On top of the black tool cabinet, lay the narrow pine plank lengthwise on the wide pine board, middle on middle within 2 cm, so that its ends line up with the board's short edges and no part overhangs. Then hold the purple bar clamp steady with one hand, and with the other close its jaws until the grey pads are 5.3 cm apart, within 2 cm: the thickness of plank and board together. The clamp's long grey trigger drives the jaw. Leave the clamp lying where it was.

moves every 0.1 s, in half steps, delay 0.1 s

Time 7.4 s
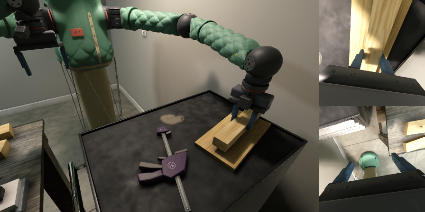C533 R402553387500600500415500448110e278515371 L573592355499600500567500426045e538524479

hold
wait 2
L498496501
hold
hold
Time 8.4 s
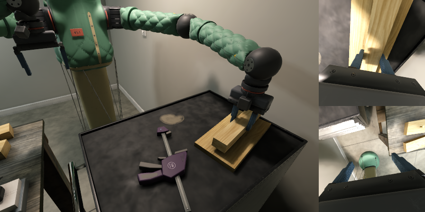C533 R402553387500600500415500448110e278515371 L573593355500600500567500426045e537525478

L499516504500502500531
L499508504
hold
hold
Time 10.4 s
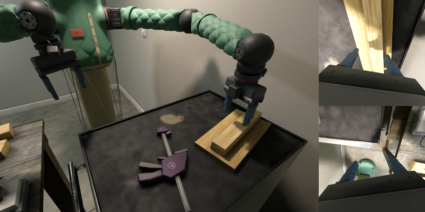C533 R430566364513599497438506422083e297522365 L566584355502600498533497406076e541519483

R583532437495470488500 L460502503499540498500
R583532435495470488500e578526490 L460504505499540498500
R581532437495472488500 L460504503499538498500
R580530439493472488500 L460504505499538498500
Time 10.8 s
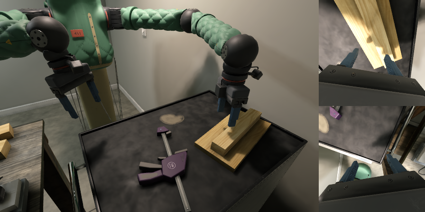C533 R447573351521598498457507410083e309527363 L558585356504600496504496400076e543519486

R582532439493470488500 L460504505499540498500
R581530437493470488500 L460502503499540498500
R581532437495470488500e590530503 L460502503499540498500
R580530439495470488500 L460502503499538498500
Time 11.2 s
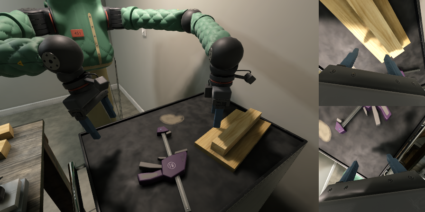C533 R465580337529596499478506403083e324533362 L550586356504600494475495403076e544520487

R580530439493470488500 L458504502499538498500
R580532441493472488500 L458504502500540498500
R573528441495474488500 L458502502499540498500
R568524448494476490500e610524520 L458502502499540498500
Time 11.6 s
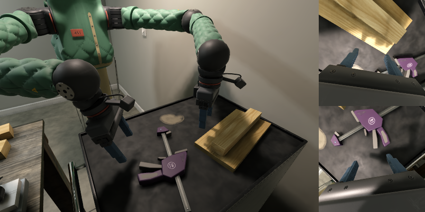C533 R482588324536593503500503400083e341538364 L541588356504600492449495414076e544520488

R548516464496482493500e588514519 L460504505499538498500
R527506480495490495500 L458502502499538498500
L456502504499540498500
L456502502499538498500
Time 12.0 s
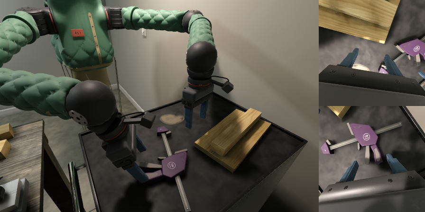C533 R493593316540592506514500401083e354541366 L533589356503599490426495433076e545521489

L456504502499538498500
L456504502499540498500
R498498500 L458504502499540496500
L461504501499538496500
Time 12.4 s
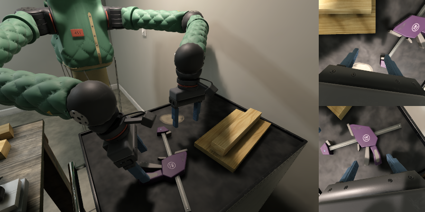C533 R493592316540591505514499401083e354541366 L524591356502599488410496457076e545522489

L459504501499538498500
L458502502499538498500
L458502504499540498500
L458502502499540498500e485510478
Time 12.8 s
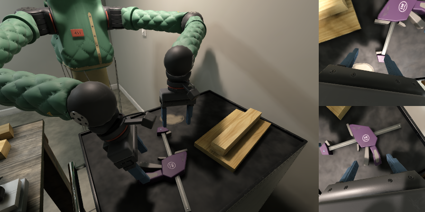C533 R493593315540591505514500401083e354541366 L516592356501599487401498483076e544523488

L463502501499536498500
L467502502499530498500
L479500503500518498500
L493498503500506500500
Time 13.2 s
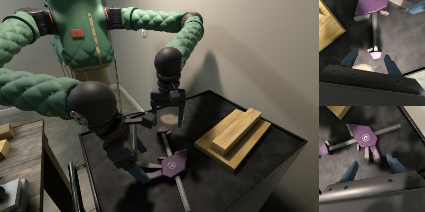C533 R493593315540591505514500401083e354541366 L508593356499599486401500510076e543523487

hold
hold
hold
hold
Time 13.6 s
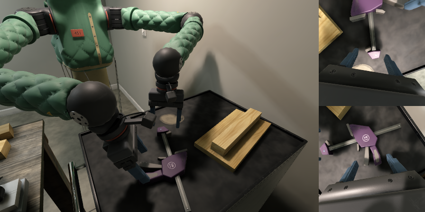C533 R493593315540591505514500401083e354541366 L508593356498599486401500513076e543523486

R497492503 L498496501
hold
hold
R498496501 L498496501
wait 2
R498514501 L498514501
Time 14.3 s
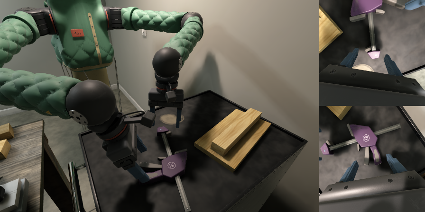C533 R493592315540591505514500401083e354541366 L508593356498599486401500513076e543523486

R498536501500498500500 L498534501
R498550500 L496548501
R497548497 L496546499500498500500
R496532501 L496528501
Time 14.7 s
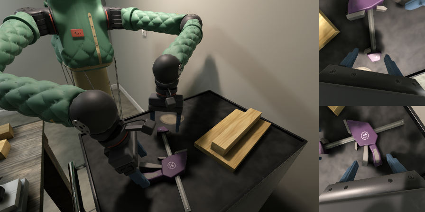C533 R493599315540591506515500401083e355544367 L507600356498599486401500513076e543526486

R497510503 L496508501
hold
L497496503500500500462
hold
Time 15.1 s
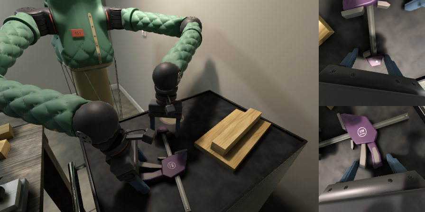C533 R493603315540591506515500401083e355547367 L507604356498599486401500512076e542528485

hold
hold
hold
hold
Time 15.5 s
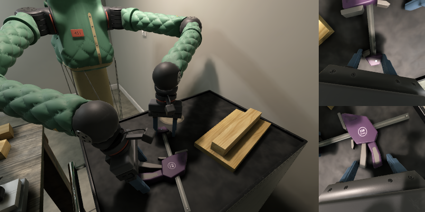C533 R493603315540591506515500401083e355547367 L507604356498599486401500512054e542528485

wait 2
R500496502500500500460
R500496502500502500460
R500496502500502500460
R498496501500500500514
hold
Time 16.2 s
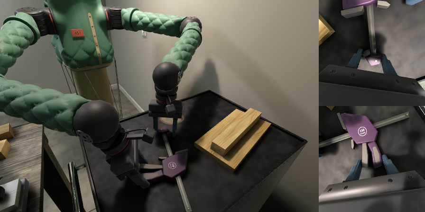C533 R493603315540591505514500401049e355547367 L507604356498599486401500511054e542528485

hold
hold
R500496502500500500460
R498496508500500500460
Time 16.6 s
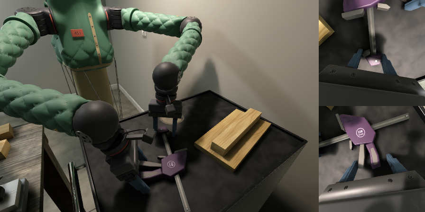C533 R493603315540591506514500401083e355547367 L507604356498599486401500512054e542528485

R497496512500500500460
R496496509500500500460
R495496503498500500528
R499496504e527502506
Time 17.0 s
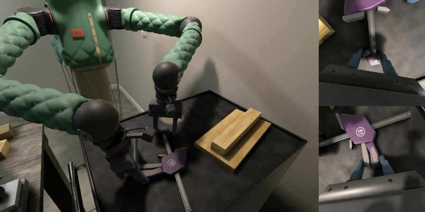C533 R492603316540592506514500401042e354547367 L507604356498599486401500511054e542528485

Re525502508
hold
hold
hold
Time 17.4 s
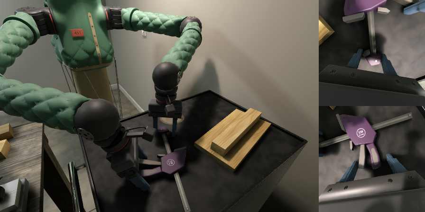C533 R493603317540591506514500401083e354546367 L507604356498599486401500512054e542528485

R498496501500500500460
R497496505500500500460
R495496511500500500460
hold
R499496506500500500510
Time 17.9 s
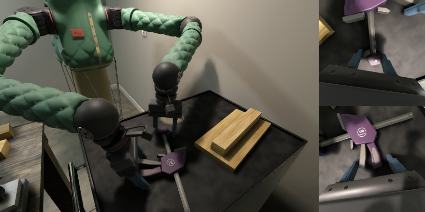C533 R492603318540591505514500401083e353546367 L507604356498599486401500512054e542528485

R499496504
R499496504500500500460
R496496507500500500461
R495496511
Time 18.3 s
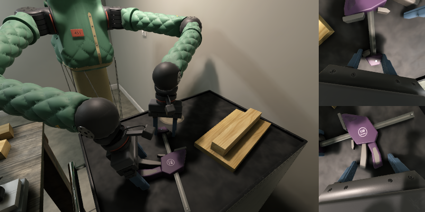C533 R492603318540592506514500401084e353546367 L507604356498599486401500512054e542528485

R498496510
R500496508500500498529
hold
R501496504
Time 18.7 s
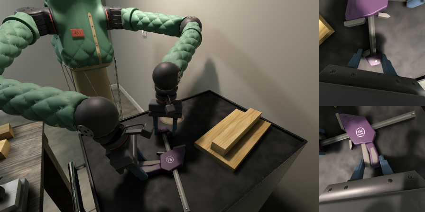C533 R492603319540591506514500401046e352546367 L507604356498599486401500512054e542528485

hold
hold
hold
R499496504500500500460
R498496510500500500460
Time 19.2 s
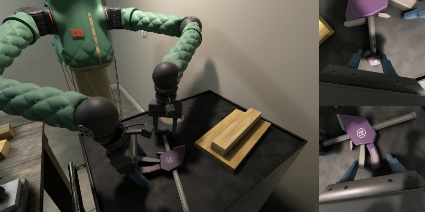C533 R492603319541591506514500401083e352547367 L507604356498599486401500512054e542528485

R497496514500500500460
R496496507498500500471
R499496506500500500538
hold
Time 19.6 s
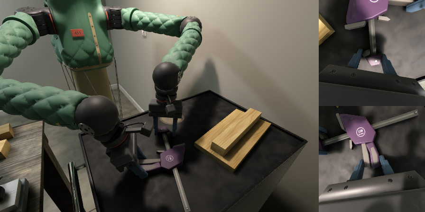C533 R491603320540591505514500401043e351547367 L507604356498599486401500511054e542528485

hold
hold
R498496500
hold
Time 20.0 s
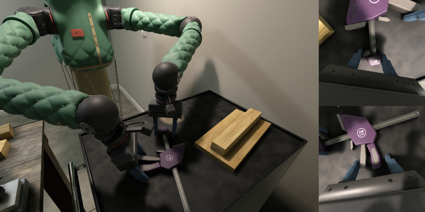C533 R492603321540591506514500401083e351547367 L507604356498599486401500511054e542528485

R497496503500500500460
R498496508500500500460
R497496512500500500460
R498496510498500500460
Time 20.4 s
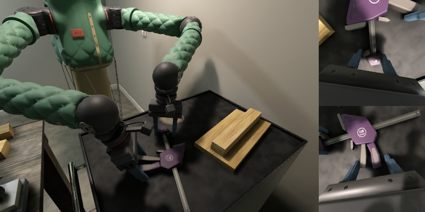C533 R491603322540591506514500401061e351547367 L507604356498599486401500510054e542528485

R497496503498500500479
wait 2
R501496504500500500540
R501496504500500500540
R499496504498500500540
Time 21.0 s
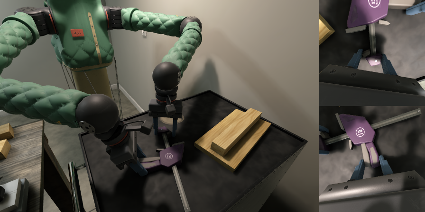C533 R491603322540591506514500401042e350547366 L507604356498599486401500511054e542528485

R500496502498500500532
hold
hold
L498496501500500500522
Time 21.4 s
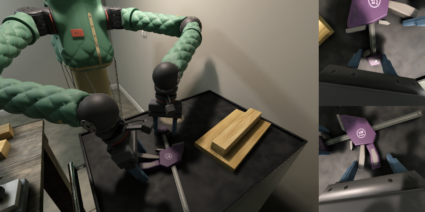C533 R491603322540591505514500401085e350547366 L507604356498599486401500512054e542528485

hold
hold
hold
R498482501 L500482502
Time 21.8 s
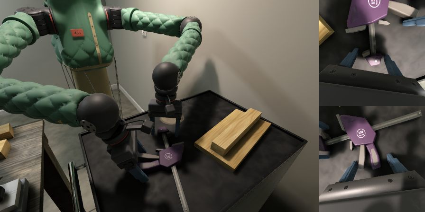C533 R491603322540591505514500401085e350547366 L507604356498599486401500512076e542528485

R498458501e524488502 L499458504
R492432500e517474498 L500432510
R482418500e507468496 L499418520
R469412499e495470495 L503414531
